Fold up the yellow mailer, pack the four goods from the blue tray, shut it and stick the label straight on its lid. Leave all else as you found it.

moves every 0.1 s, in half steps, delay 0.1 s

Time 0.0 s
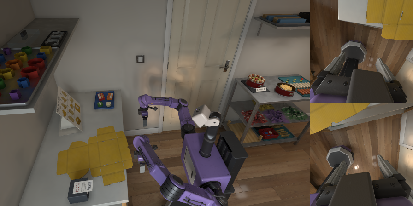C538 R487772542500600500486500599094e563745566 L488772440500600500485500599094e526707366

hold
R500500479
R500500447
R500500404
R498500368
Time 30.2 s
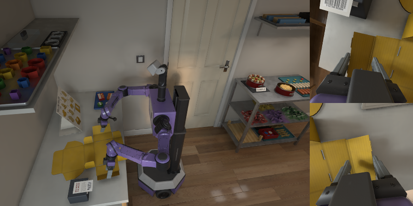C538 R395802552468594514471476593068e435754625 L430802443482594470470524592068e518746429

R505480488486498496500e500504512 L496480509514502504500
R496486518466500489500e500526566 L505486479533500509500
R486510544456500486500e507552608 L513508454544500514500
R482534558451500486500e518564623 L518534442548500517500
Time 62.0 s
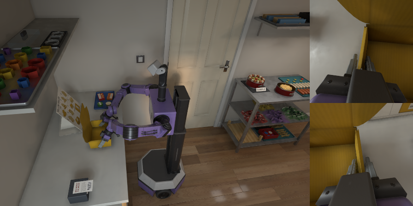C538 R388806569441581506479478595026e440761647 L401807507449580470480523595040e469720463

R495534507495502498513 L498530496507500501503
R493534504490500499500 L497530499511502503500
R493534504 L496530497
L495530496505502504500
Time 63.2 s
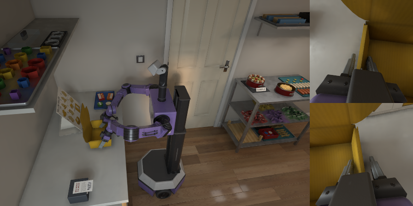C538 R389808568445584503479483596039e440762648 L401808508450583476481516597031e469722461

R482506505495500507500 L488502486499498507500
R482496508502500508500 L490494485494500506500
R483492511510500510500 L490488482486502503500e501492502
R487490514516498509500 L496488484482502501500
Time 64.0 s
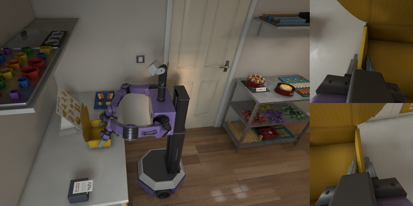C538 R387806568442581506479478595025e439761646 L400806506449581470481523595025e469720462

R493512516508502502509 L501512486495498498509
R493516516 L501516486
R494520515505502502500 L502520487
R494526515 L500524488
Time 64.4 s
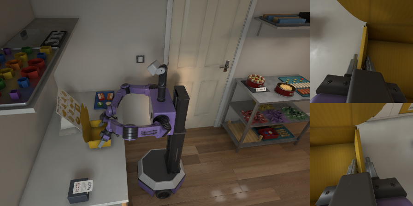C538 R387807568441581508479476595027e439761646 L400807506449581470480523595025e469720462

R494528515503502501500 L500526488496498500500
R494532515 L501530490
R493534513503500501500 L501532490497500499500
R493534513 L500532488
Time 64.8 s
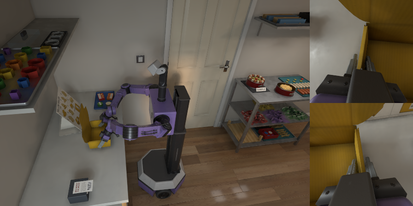C538 R387807568442581507480477595026e439761646 L400807506449581470480523595026e468721463

R493534513 L500532488
hold
hold
hold
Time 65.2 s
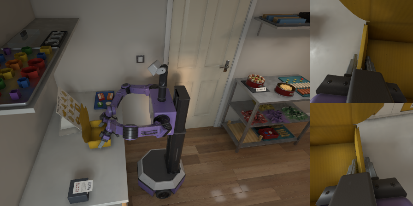C538 R387808568443582507479477595026e439761645 L400808506450582470481523595026e468721463

hold
hold
hold
hold
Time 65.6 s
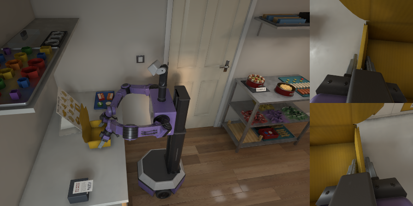C538 R387808568443582507479477595026e439761645 L400808506450582470481523595026e468721463

hold
hold
hold
R492526514508500507510 L498524485490500503510
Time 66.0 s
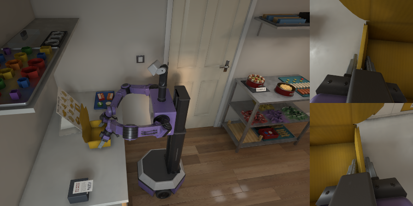C538 R387808568443582507479477595026e439761645 L400808506451582470481523595026e468721463

R491522516514500508504 L499520482485500502504
R490518515516500509500e499510489 L498516480482500501500
R489514513516500507500 L497512481482500501500
R489512513 L498508483
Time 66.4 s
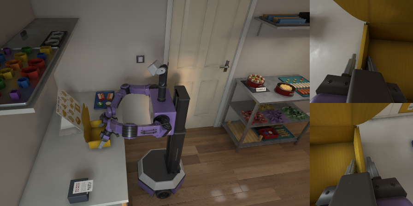C538 R387808569442581512479472594033e439761644 L401808506452581466481528594034e467720465

R489510513509500509500 L496506484
R489508513 L496506484
R489508513507502508506 L498506483493498504505
L497506481492498502500
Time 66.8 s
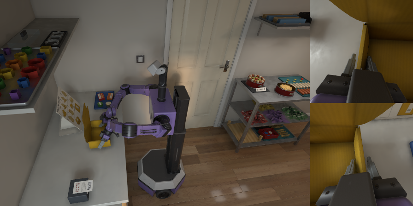C538 R387807569441580513479469593034e438761643 L401808505451580464482530593035e467719466

hold
hold
L496508484
hold
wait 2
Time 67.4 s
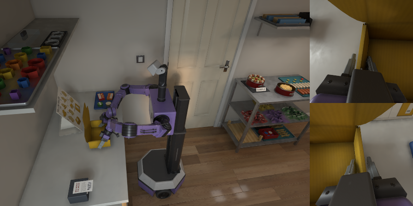C538 R387807569441580513479469593034e438761643 L401807505451580464482531593034e467719466

hold
R489514513502504504509 L497512486496498502509
R490518510499504503510 L496516489499498503510
R489524506494502501505 L494520494505498504505e499518489
R492528498488500500506 L494526501512500505506
R493528495486500499500 L493526504516500505500
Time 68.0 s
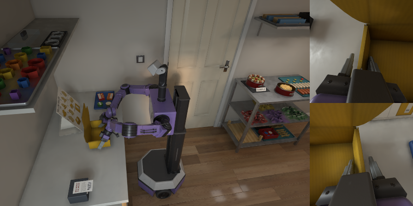C538 R387807569441580513480470593041e438761643 L400807505451579464480530593041e467719466

R492528493484500500500 L491526505516500505500
R491528496
R490526499492500502500
R491526500 L492522498
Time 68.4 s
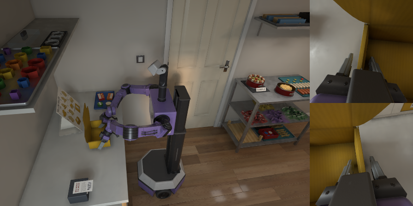C538 R387808568443582507480478595050e439762645 L400808506451582471480522596050e468722462

hold
hold
hold
hold
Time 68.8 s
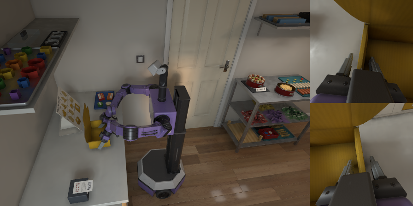C538 R387808568443582506480479596050e439762646 L400808506451582472480521596050e468722462

R485516538498500501503
R478508576498500496510e526502568
R470494628497502490500e545496606
R465488668494500485511e563488630
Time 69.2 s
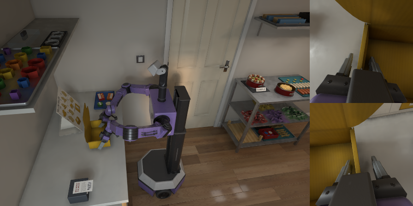C538 R387807573445583506480480596062e440761648 L400808506451582472479521596050e468722463

R456474693495502482500e573476631
R496504500500500500500e500500500 L496504500500500500500
R501502493502498499496 L495504491500500500500
R500496496 L497502490
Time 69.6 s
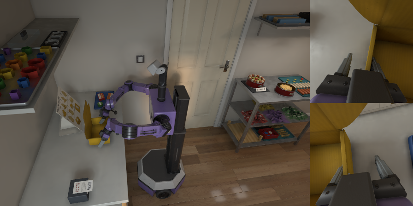C538 R385806584450587500478487597085e445761660 L399807510450583474479518596055e467721464

L497502495
R499498503
hold
hold
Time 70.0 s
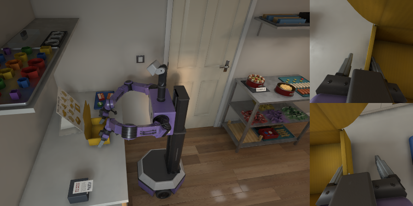C538 R386806582451587499477488597080e445760660 L399807510452583473479519596052e467721464

hold
hold
R499488503500500500513 L498490501497500499511
R502474499 L497480504
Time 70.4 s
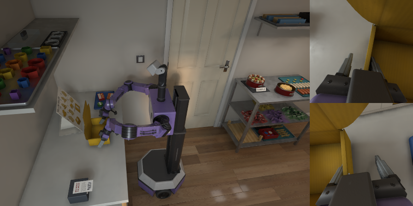C538 R385806582450587500477487596094e445760660 L399807510452583472479519596063e467720464

R503456494 L494474510504502503500
R502440492e492480490 L490470515508504507500
R500404496e493460495 L488450520516506509500
R498378508501500497497e496448500 L487424521522508511495
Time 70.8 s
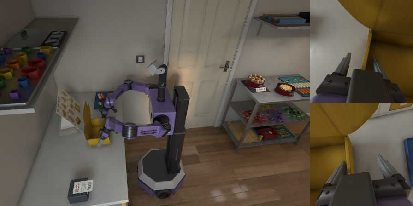C538 R386799582451587500477487596093e444757659 L398803511450583475480517596062e468719464

R489392554498502492500e513454527 L499400514524506507500
R479432603498502485495e533476555 L513392499521504500492
R471480646497504479500 L536404471516500487500
R467510664496504477497e556506576 L554426445510500476500e570494441
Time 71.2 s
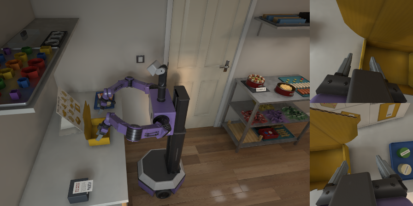C538 R383782595457590499477490597085e448750666 L399785512448584488482503598054e478715456

R469524668495504475500e558512571 L568442424508498468500e575504438
R473530666495504475500e554512560 L575450413507500464496e575512442
R475532665495504475500e547510547 L576452414506500462500e570510452
R476534664496504477500e538508536 L571456422506500465500e561510462
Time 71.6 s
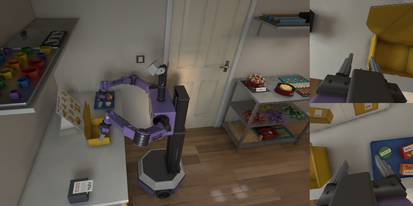C538 R379786619468595498478495597082e455752675 L409777501462592491482502598050e488716448

R478530642498504480500 L560464435504500470500
R482524613498502485500 L544472448503500476500
R489514568 L529484466
R496506534
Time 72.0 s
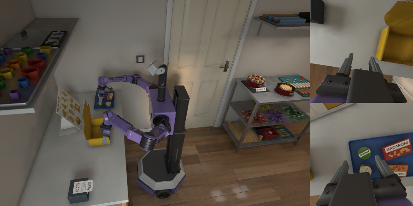C538 R375791642479598496479500598082e461752680 L418770490476597494483502599050e497717442

L506500494500498496500
hold
hold
hold
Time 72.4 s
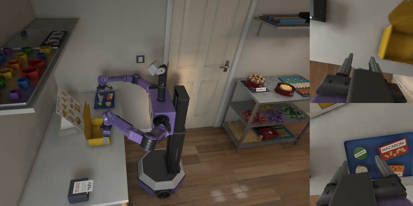C538 R375791644480598496479500598082e461752680 L419770489479598494482502598050e498717442

hold
hold
L502500499
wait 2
R495522496500500500497 L502500499
R492544493
R486570492500500500497
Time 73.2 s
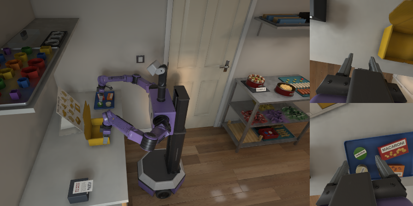C538 R375792644479598496479500598079e461752680 L420770489479598494482502598050e498717442

R484580493e492530490
R484580495
R486570496500500500497
R489548497
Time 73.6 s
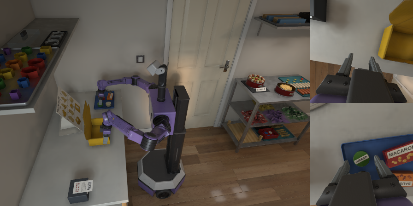C538 R372804643480598496479500598076e460757679 L420770489479598494482502598050e498717442

R495528498500500500497
hold
R500502500498500501497
hold
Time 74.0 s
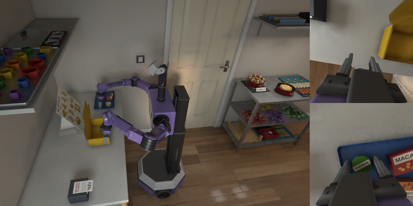C538 R371810642480598496479500598067e459759678 L420770489479598494482502598050e498717441

R500500500500500500497
hold
R500500500500500500497
hold
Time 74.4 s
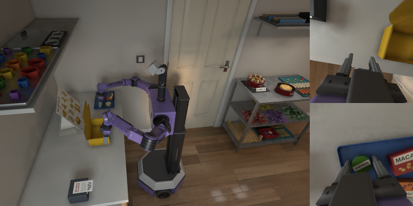C538 R371810642480598496479500598064e459759678 L420770489479598494482502598050e498717441

R502498499500500500497
hold
R500500500500500500497
R500500500
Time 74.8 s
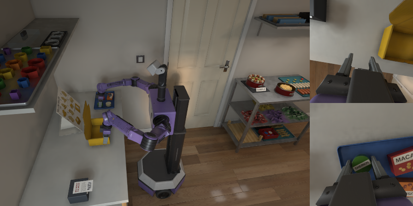C538 R371810642480598496479500598058e459758678 L420770489479598494482502598050e498717442

R500500500500500500497
hold
R500500500500500500497
hold
R500500500500500500497
R500500500500500500497
R500500500500500500497
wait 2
R501468497
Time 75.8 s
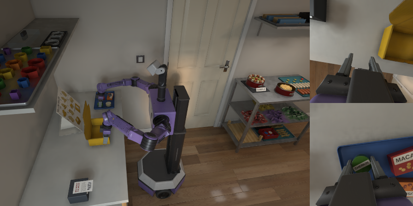C538 R371810642480598496479500598053e459758678 L420770489479598494482502598050e498717442

R502438487
R513418449e489480492
R526420406500502500500e479480482
R535430369e467480470
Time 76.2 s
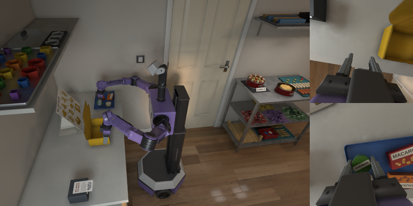C538 R372801638480598496479500598053e459756677 L420770489479598494482502598050e498717442

R537436352e459476459
R539438348e454474450
R542438349e450468443
R541440347500502500500e447468429
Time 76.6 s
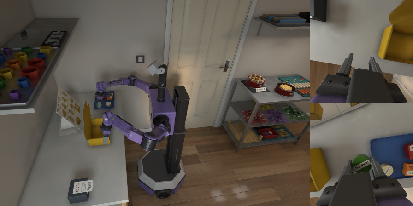C538 R378790614480598496480500598053e452752672 L420770489479598494482502598050e498717442

R537446344e448464419
R526462340e446470402
R515482336e447478388
R502504334e452488376
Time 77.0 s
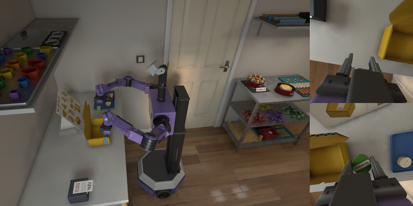C538 R383782588480598497481499598053e444747659 L420770489479598494482502598050e498717442

R494522341498502501500e460496369 L500498500
R491528363e471506381
R490526391e483510404
R494518435
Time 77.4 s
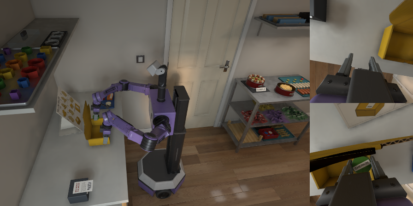C538 R382786561480598497482499598053e436746634 L420770489479598494482502598050e498717442

R497510470
R498502492
hold
hold
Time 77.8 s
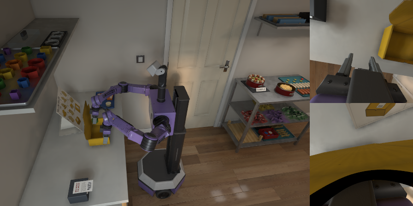C538 R382787557480598496482500598053e435746630 L420770489479598494482502598050e498718442

hold
R500528500
R500558500
R500588500e500544504 Le502500499
R500600500e501552506
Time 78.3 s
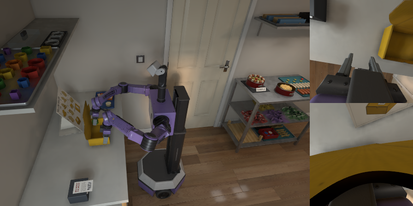C538 R382792556480598496482500598053e435748630 L420770489479598494482502598050e498718442

R500596500e502552504
R503584501e501542502
R503558501e502532499
R503532501500500500512
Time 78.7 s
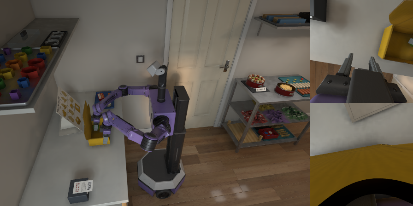C538 R382808556480598496482500598053e435756631 L420770489479598494482502598050e499718442

R500512500
R500504500
hold
hold
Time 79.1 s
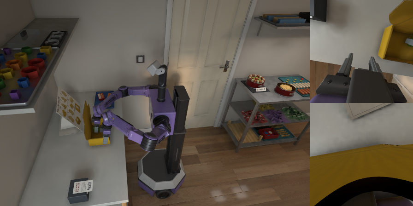C538 R382811556480598496482500598065e436758631 L420770489479598494482502598050e498717442

hold
hold
hold
R501500502
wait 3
R500468500
R500432500
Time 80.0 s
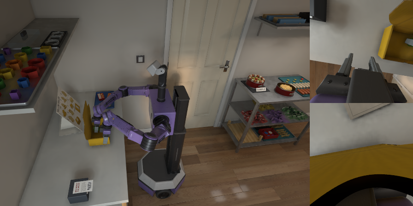C538 R382811557480598496482500598065e436758631 L420770489479598494482502598050e498717442

R499388503e496444500
R503366514500500500505e498436505
R508378555e507444546
R513410602500500500505e517460589
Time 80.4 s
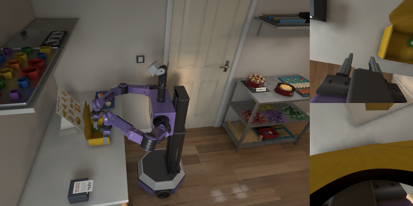C538 R382793558480598496482500598070e435751632 L420770489479598494482502598050e498718442

R518448643e530482625
R519474663500500500504e542500637
R520496669e556510638 Le499496498
R522510668502500499503e565518631
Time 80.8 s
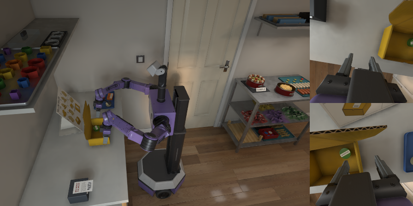C538 R385783580479598496482501598078e439746649 L420770489479598494482502598050e499718442

R525520669e579518626
R525522669e584520614
R527526668e593518606
R528528667e597514597
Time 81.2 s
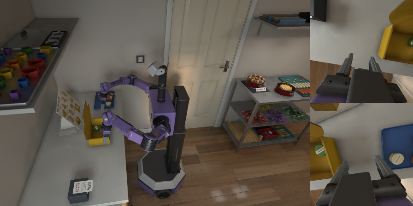C538 R389786608479598496482500598081e452749671 L420770489479598494482502598050e498718442

R530528666e605510586
R529524660e602506574
R525520637
R522516609
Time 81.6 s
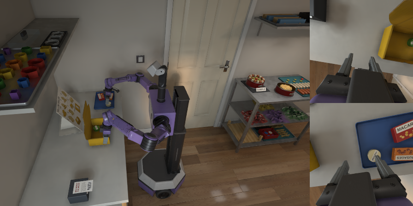C538 R394790635479598496482500598081e469751686 L420770489479598494482502598050e498718442

R514510567
hold
hold
hold
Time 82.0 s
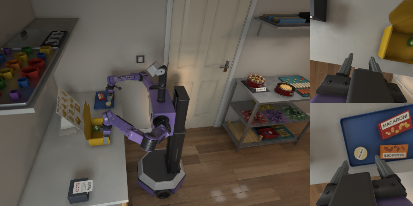C538 R396792646479598496482500598081e478751691 L420770489479598494482502598050e499718442

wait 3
R491536496500500500497
R484570493
R480598493500500500497
R479598495
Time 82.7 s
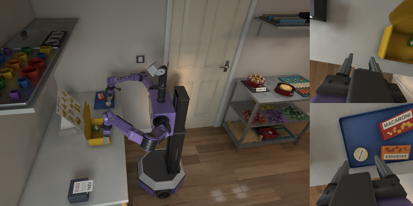C538 R395796645480598496482500598078e477752690 L420770489479598494482502598050e498718442

R485574497500500500497
R492542498
R497516499500500500497
hold
